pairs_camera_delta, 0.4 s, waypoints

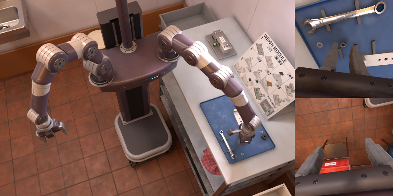R -451 184 1363, 4 50 87, 93 -34 15, 94. L 505 230 1515, 3 49 87, 8 -87 49, 28. Base. Camera 1496, -4 -50 -87

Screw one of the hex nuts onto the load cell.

R: position x=+0 y=+0 z=+0 | L: position x=+0 y=+0 z=+1 rotation rx=-0.1 ry=+0.1 rz=-0.1 | base forward=+0 left=+0 turn_left=+0.0
